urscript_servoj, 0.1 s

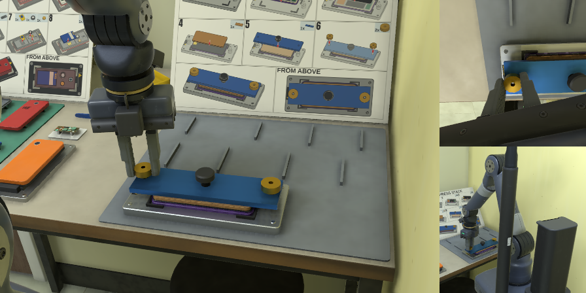R joints -13 31 107 0 41 164, 415 82 55, 0 0 -100, 48 -88 0, 25. Torso joints 521. Base. Camera -53 -324 458, 73 43 -53, 47 -88 -6
servoj([-0.2268, 0.5475, 1.8710, -0.0020, 0.7229, 2.8685])
rq_move(197)
set_torso([0.521])
set_base([0.000, 0.000, 0.0000])

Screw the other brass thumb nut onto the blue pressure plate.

servoj([-0.2268, 0.5487, 1.8707, -0.0034, 0.7230, 2.8681])
rq_move(162)
set_base([0.000, 0.000, 0.0001])
